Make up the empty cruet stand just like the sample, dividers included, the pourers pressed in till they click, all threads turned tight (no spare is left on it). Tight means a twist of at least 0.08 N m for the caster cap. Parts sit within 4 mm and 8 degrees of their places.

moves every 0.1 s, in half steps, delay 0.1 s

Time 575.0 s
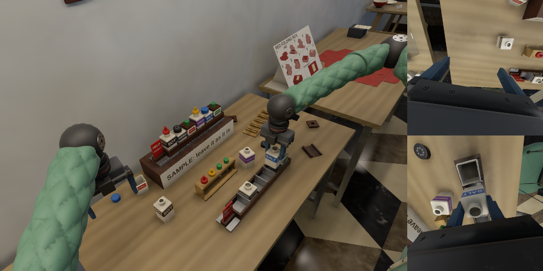C540 R551675420500600499573500431048e667602470 L425638349500600500580500560110e446601226

R501504499
hold
hold
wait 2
R503498500
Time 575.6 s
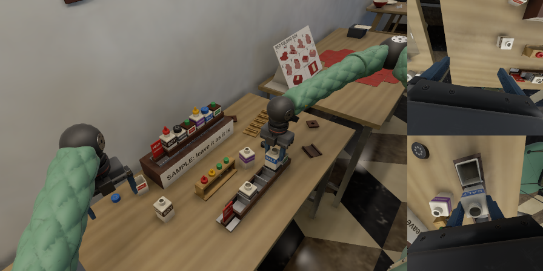C540 R551676420499600499573500431048e666603470 L425638349500600500580500560110e446601226

R503500500
R503504500
R503506500
R503508500
R503508500
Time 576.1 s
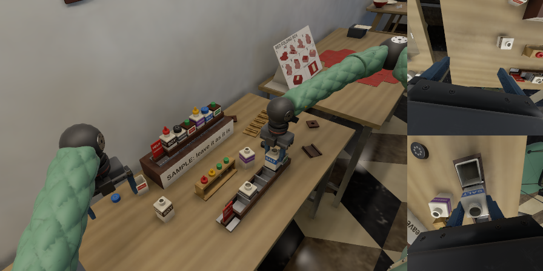C540 R551677420499600499573500431048e666604470 L425638349500600500580500560110e446601226

R501508499
R501508499
R503510500
R503508500
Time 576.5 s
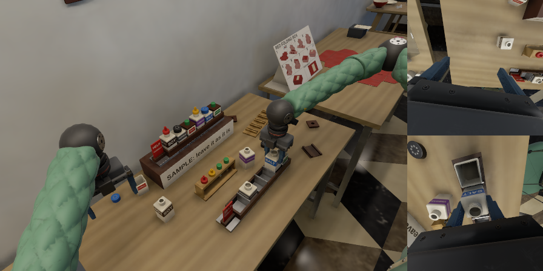C540 R551680420500600499573500431048e666605470 L425639349500600500580500560110e446601226

R503508500
R503508500
R501508499
R501508499
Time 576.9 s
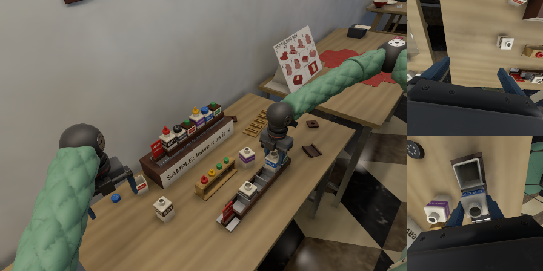C540 R551682421500600499573500431048e666606470 L425638349500600500580500560110e446601226

R501508499e489500499
R503508500e489502499
R503506500
R504508499
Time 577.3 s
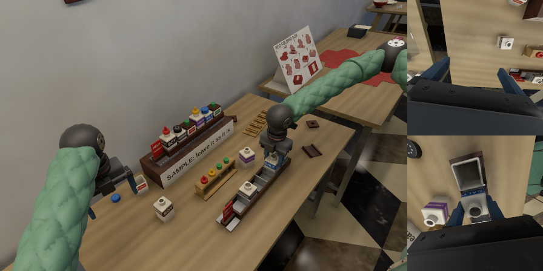C540 R551685421500600499573500431048e665606470 L425638349500600500580500560110e446601226

R504510499
R503510500
R501508499
R501504499
